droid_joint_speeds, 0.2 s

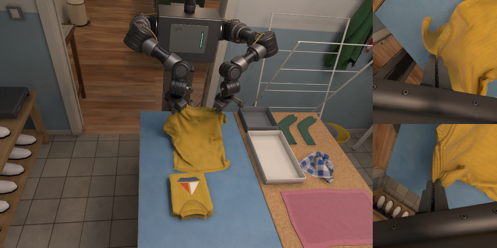R joints 108 7 -120 84 -68 36 33, 511 -97 1008, -28 0 -96, 70 68 -20, 2. L joints 108 13 -119 88 -71 34 27, 509 148 1009, -28 0 -96, 68 -71 -20, 2. Torso joints 780. Base. Camera 1522 -244 1889, -71 16 -68, 11 99 11

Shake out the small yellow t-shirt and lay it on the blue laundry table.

[-0.14, 0.16, 0.17, 0.42, 0.04, -0.44, 0.65, 0.97, -0.11, 0.12, 0.09, 0.37, 0.09, -0.35, 0.30, 0.99, 0.000, 0.000, 0.000, 0.00]
